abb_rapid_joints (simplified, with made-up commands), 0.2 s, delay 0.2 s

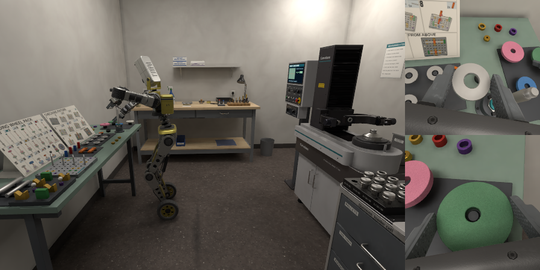R joints 94 79 -121 117 -151 29 65, 491 -317 19, 75 17 -64, 22 -98 0, 99. L joints 111 41 -93 134 -119 70 77, 423 45 219, 69 -33 -64, -44 -90 0, 50. Torso joints 405. Base. Camera -49 2057 501, -16 -95 -27, -99 17 0
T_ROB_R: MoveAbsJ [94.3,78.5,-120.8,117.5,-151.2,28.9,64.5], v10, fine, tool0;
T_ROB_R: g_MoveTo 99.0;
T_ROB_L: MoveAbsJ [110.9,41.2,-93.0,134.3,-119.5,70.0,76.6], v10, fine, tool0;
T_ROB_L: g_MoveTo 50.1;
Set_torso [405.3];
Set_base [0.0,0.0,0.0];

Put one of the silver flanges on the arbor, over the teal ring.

T_ROB_R: MoveAbsJ [94.3,78.5,-120.9,117.5,-151.1,28.9,64.4], v10, fine, tool0;
T_ROB_R: g_MoveTo 89.0;
T_ROB_L: MoveAbsJ [114.6,18.6,-90.3,128.8,-117.3,84.4,96.2], v500, fine, tool0;
T_ROB_L: g_MoveTo 40.2;
